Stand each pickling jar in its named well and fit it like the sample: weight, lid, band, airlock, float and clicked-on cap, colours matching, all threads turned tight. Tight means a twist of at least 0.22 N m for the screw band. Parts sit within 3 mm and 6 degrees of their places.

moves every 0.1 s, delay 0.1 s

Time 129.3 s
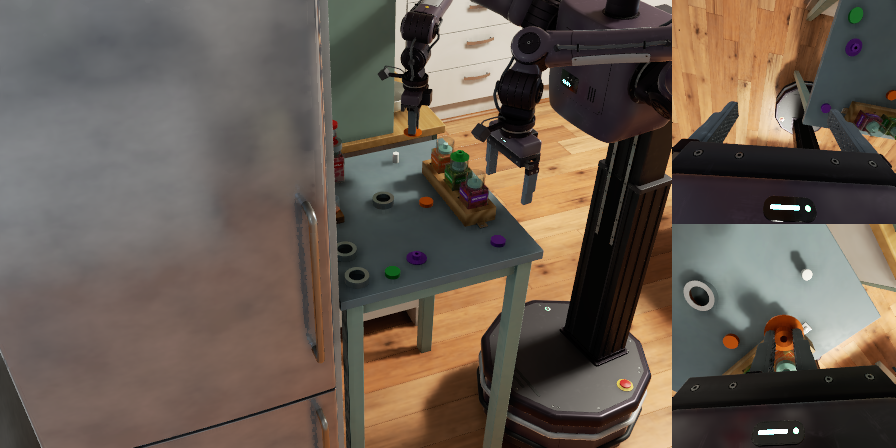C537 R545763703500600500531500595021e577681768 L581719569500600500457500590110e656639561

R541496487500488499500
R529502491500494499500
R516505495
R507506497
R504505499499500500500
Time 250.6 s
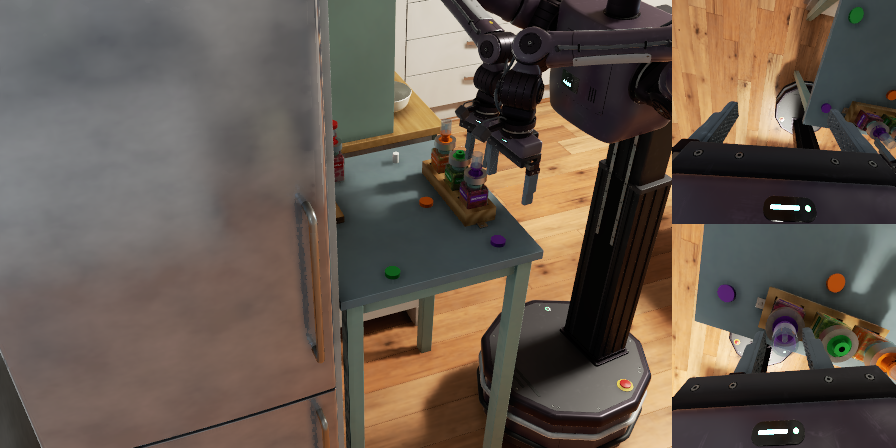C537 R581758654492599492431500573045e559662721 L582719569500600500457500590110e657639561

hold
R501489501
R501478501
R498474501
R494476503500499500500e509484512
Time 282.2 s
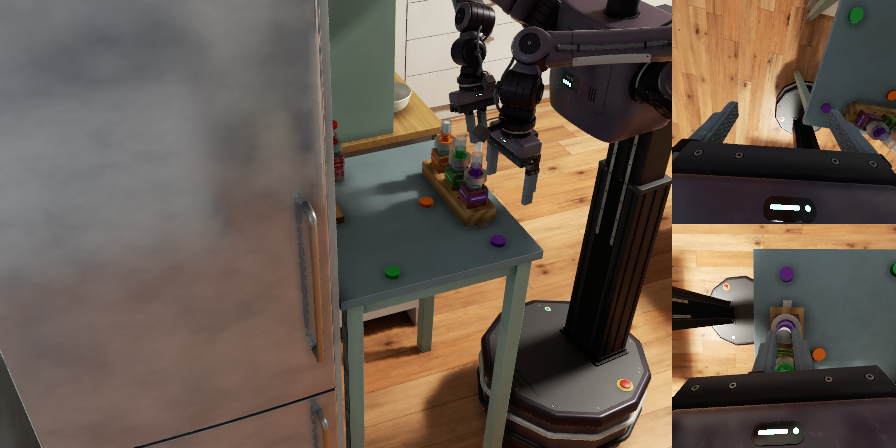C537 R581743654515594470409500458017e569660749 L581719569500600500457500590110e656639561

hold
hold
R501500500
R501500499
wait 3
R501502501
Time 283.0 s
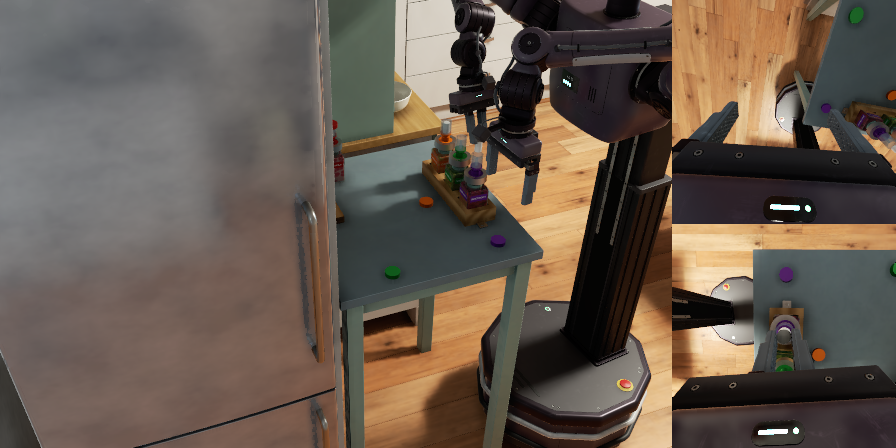C537 R581743654515594470409500458017e568660748 L581719569500600500457500590110e656639561

R501505501
R501507500
R501508500
R501510501
R502510501
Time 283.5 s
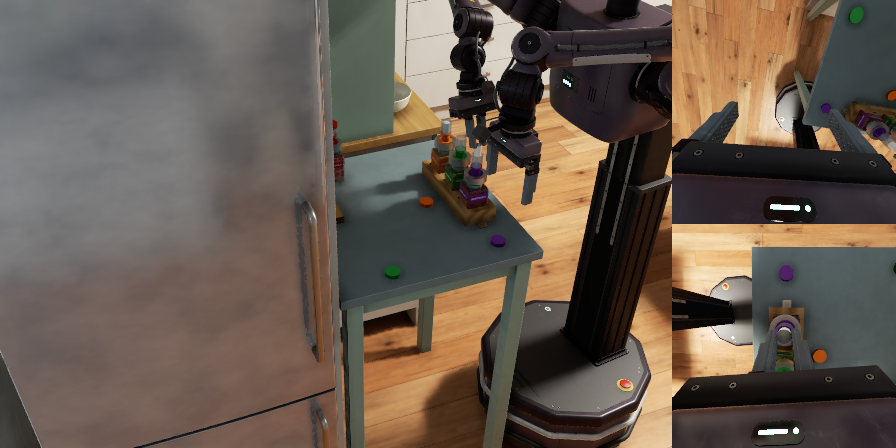C537 R581747654515594470409500458017e568661748 L581719569500600500457500590110e656639561

R502508500
R501506500
hold
hold
hold
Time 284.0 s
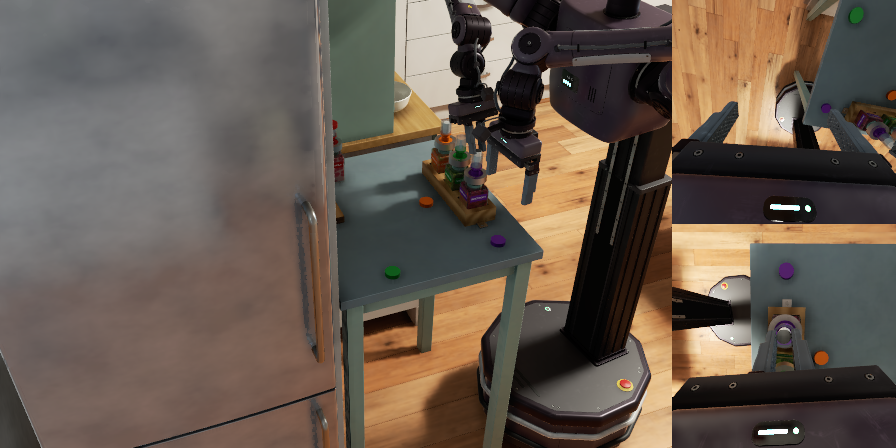C537 R581750654515594470409500458017e566663747 L581719569500600500457500590110e656639561

R501499501500500500516
hold
R501500500
hold
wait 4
R500493501500501500500
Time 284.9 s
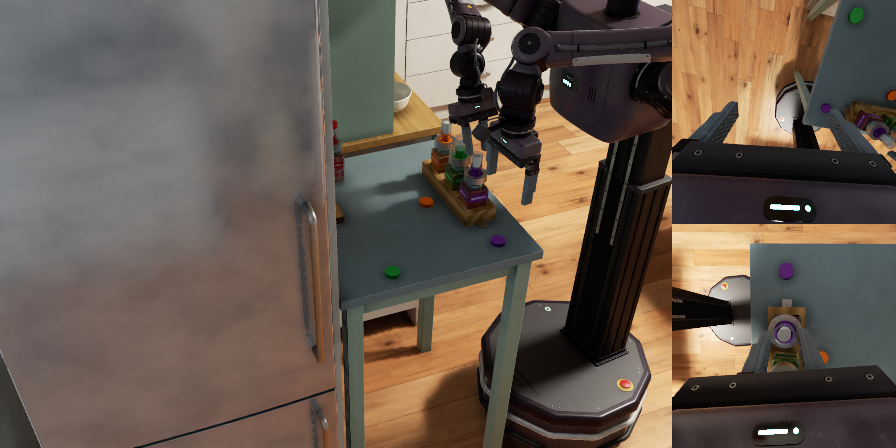C537 R581751654515594470409500457033e566663747 L581719569500600500457500590110e656639561

R498487500500503500500
R494487499500504500500
R489491498500505500500
R476496496499510500500e501498499
R462502494499517500500
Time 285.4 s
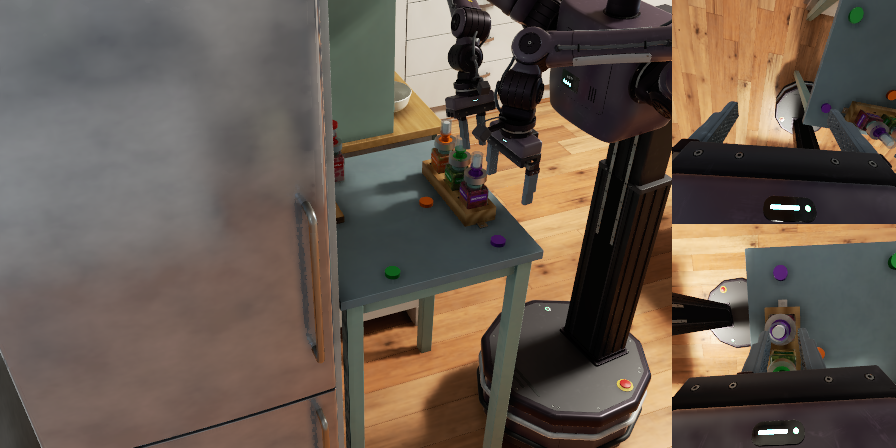C537 R579746653513594469408501462033e567662748 L582719569500600500457500590110e656639561

R452511492499524500500
R448518492499530500500
R447521492498534500500
R449521492498537501500e489510484
R450521493498538502500e489507479
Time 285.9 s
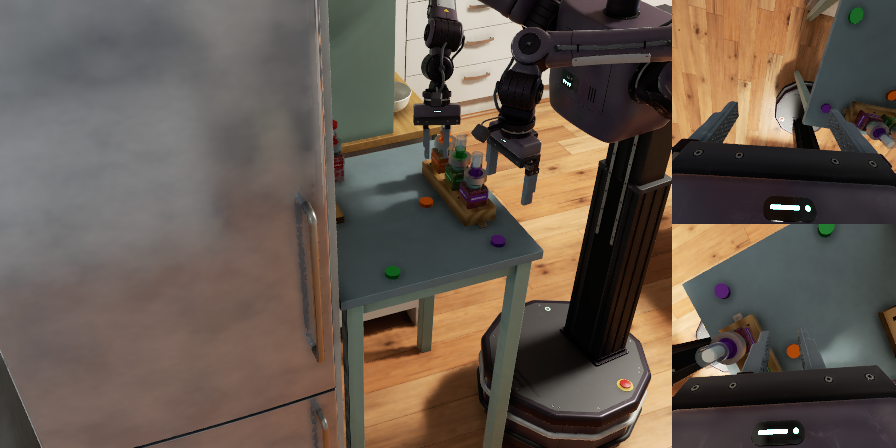C537 R555751650500593465400501503033e564666745 L581719569500600500457500590110e656639561

R450521493498539502500e488507476
R451521494498539502500
R451520494498539502500
R451520495498539502500
R450521495499538503500
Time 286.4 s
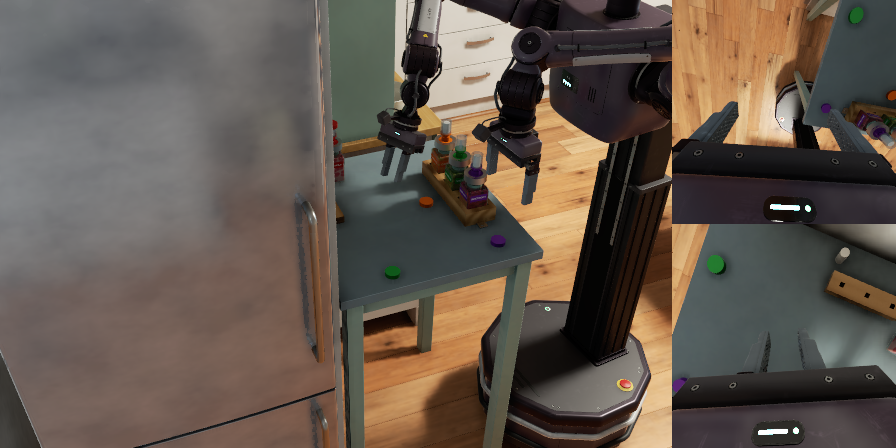C537 R527763646474592471427500568033e558671732 L581719569500600500457500590110e657639561

R450522495500536503500
R450522495499534502500
R453521495499528502500
R457519495500523502500
R461518495500517502500
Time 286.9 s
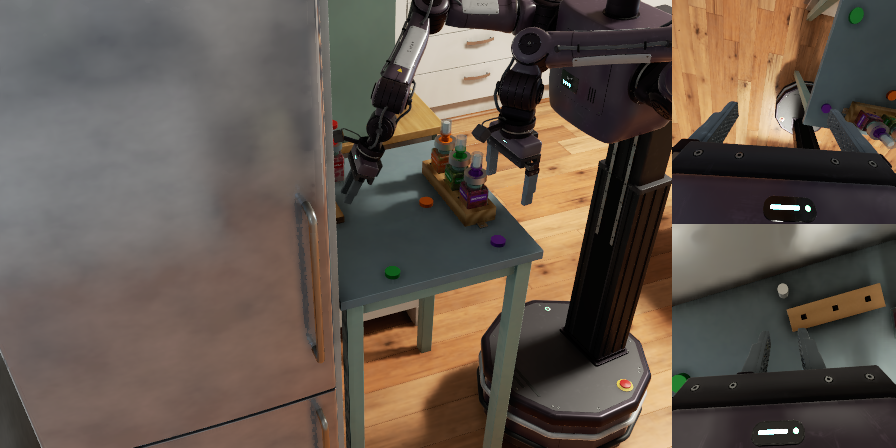C537 R496777643458591495490500599033e554682708 L581719569500600500457500590110e657639561

R467518496500510501500
R477515497500505501500
R489508498
R498503500
R501501501
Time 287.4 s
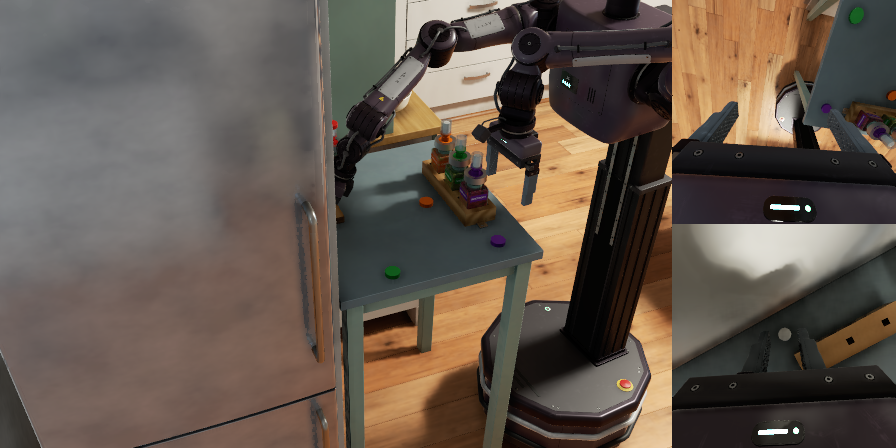C537 R480786641457590504508500600033e557694690 L581719569500600500457500590110e657639561

hold
hold
hold
hold
hold
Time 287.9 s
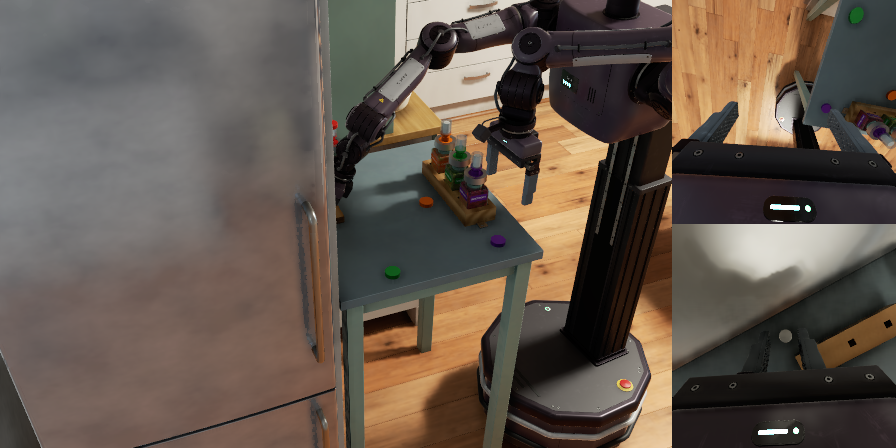C537 R480786641457590504508500600033e557695690 L581719569500600500457500590110e657639561

R502499503
hold
R502498502
hold
R502499501
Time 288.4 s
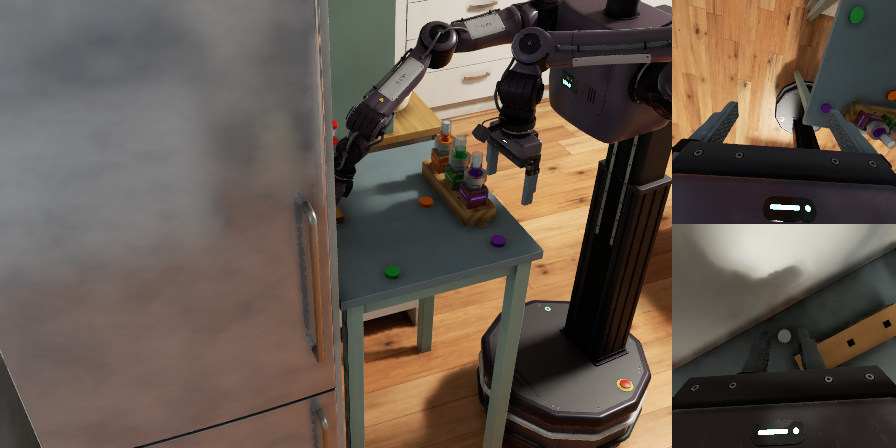C537 R480786641456590503508500600033e557694690 L581719569500600500457500590110e657639561

R502500501
R502504501
R502508502
R502510502
R501509502
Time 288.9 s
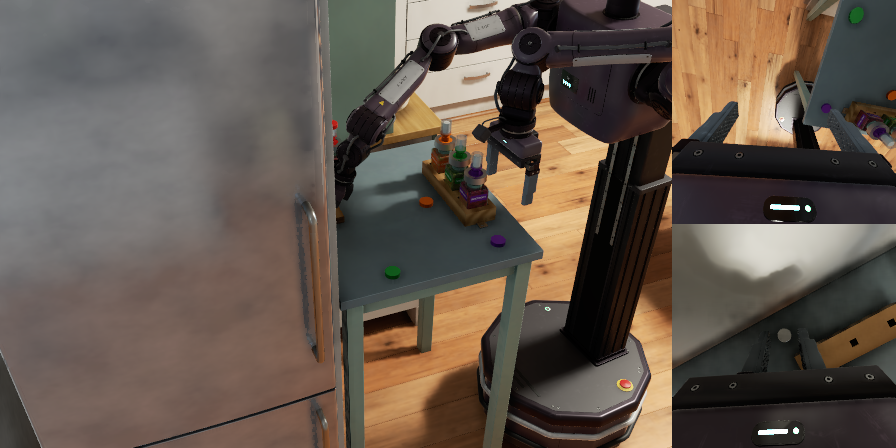C537 R480789641457590504508500600033e557696689 L582719569500600500457500590110e657639561

R502507501
R502503501
R502500501
hold
R502499502
hold
R501499502500500500481
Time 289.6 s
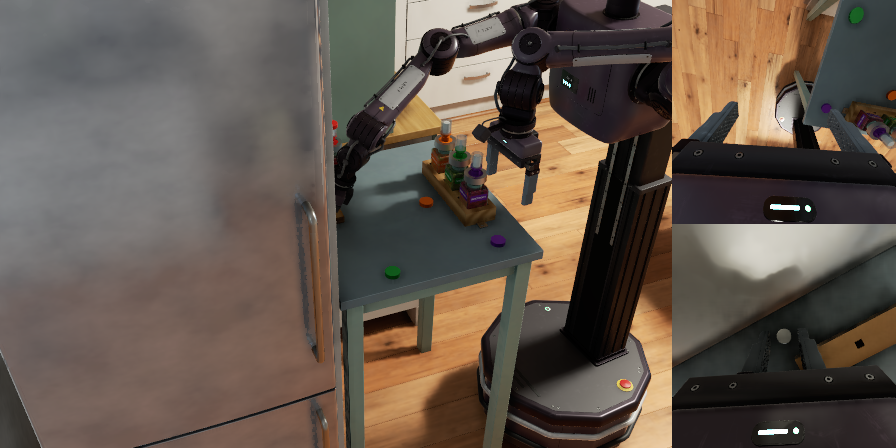C537 R480792641457590504508500600033e558698688 L582719569500600500457500590110e657639561

hold
hold
hold
hold
hold
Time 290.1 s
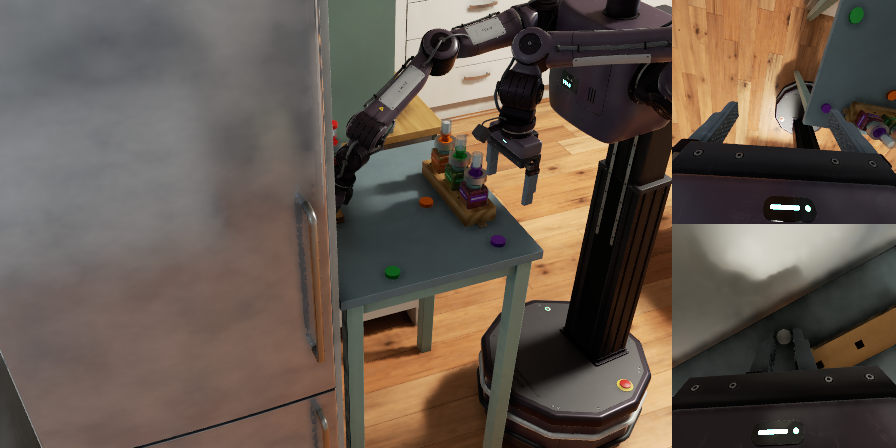C537 R480792641457590504508500600017e558698688 L581719569500600500457500590110e657639561

R502497502
R503490502500501500500
R506482503500502500496
R514474506500503500500e495478512
R522469510500505500500
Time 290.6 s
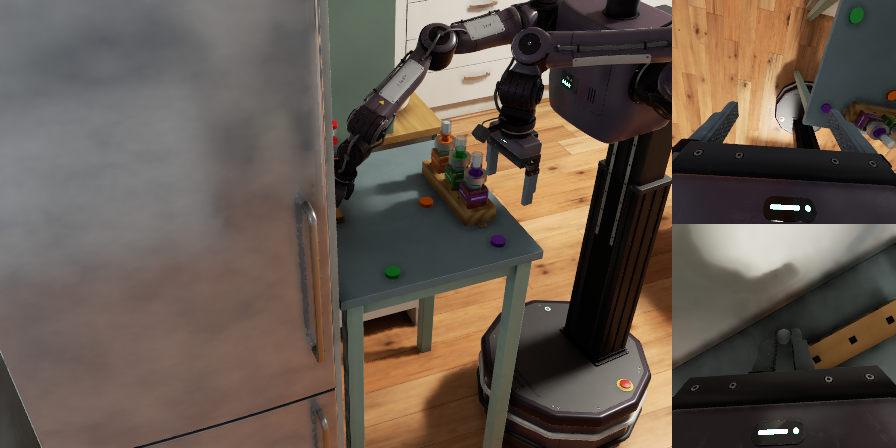C537 R481787642457590504510500600017e557695690 L581719569500600500457500590110e657639561

R534467514500509500500
R544468517500512500500
R550470519500513500500
R552472520500515499500e501477515
R553474519500516499500e506465504
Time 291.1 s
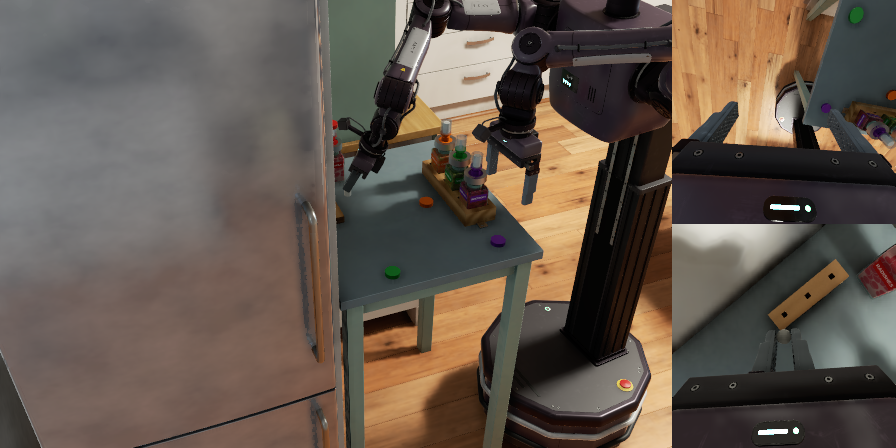C537 R503769649457590512528501596017e554681705 L582719569500600500457500590110e657638560

R553475519501517499500e510459496
R553475520501517499500e514457493
R554475520501518499500e518455491
R554475521500518499500e522454491
R554475520500517499500e527454491
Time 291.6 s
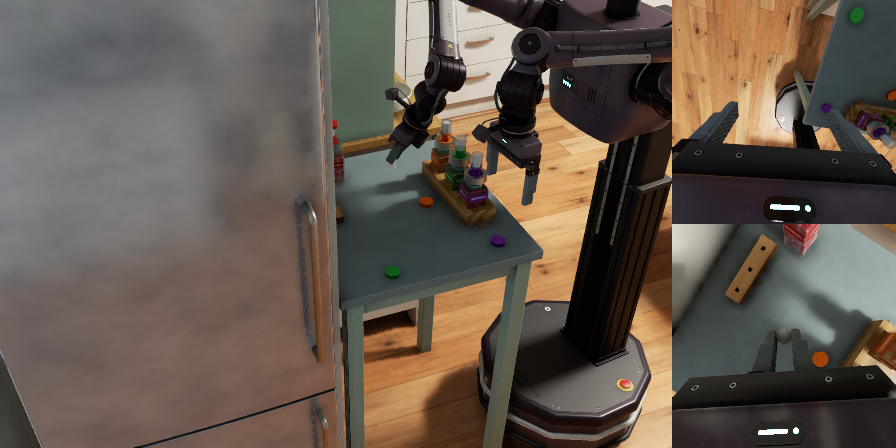C537 R531756659463590524557501582017e560659706 L582719569500600500457500590110e657639561

R554476520501515499500e529459494
R554475520501514499500e528465499
R554476519500513499500e525471504
R553480519500511499500e526473505
R547488517501508499500e520481503
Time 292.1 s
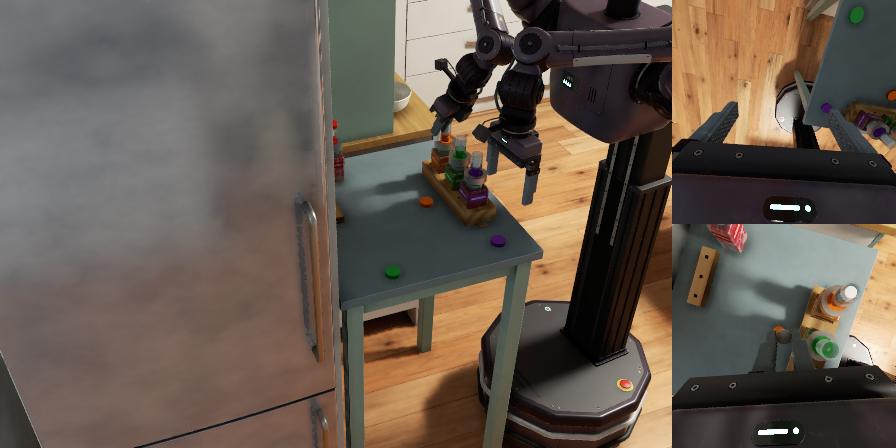C537 R560743670471590532576501565017e575637707 L582719569500600500457500590110e657639561

R538496514e509492502
R524502508500502499500e501499499
R511505503
R504506501
R502504501
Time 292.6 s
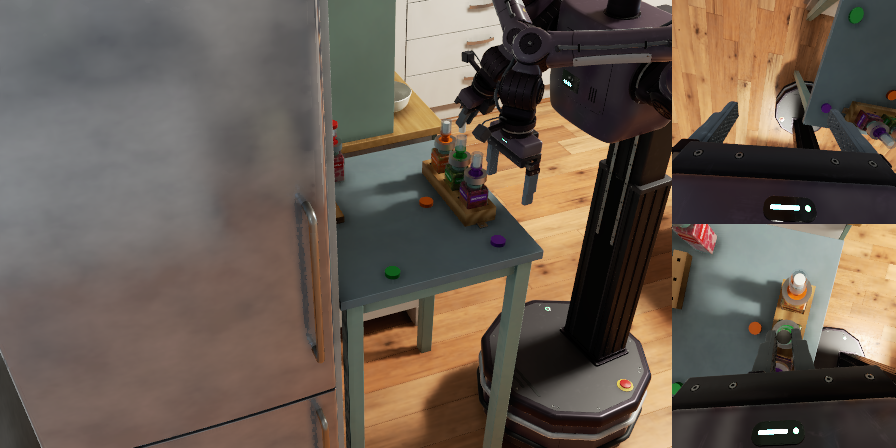C537 R574742675473590534580500561017e580632708 L581719569500600500457500590110e656639561

R501502501
hold
hold
hold
hold
hold
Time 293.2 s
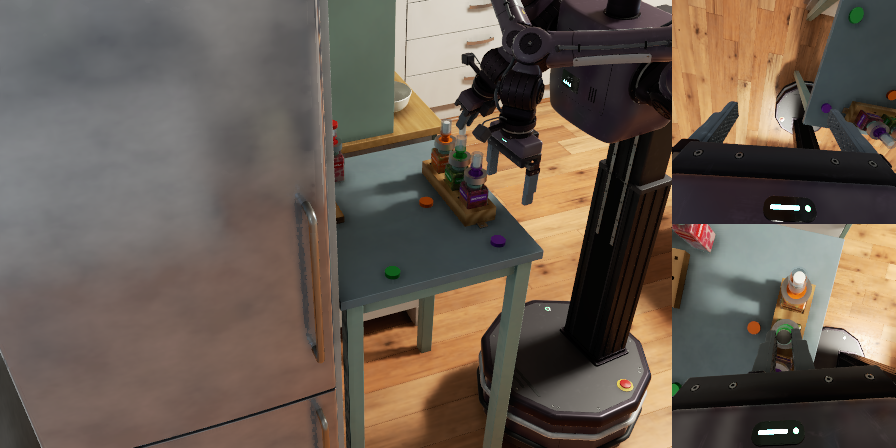C537 R574743675473590534580500561017e580633707 L582719569500600500457500590110e656639561

hold
R501500501
hold
R500500501
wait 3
R501502501
R501505501
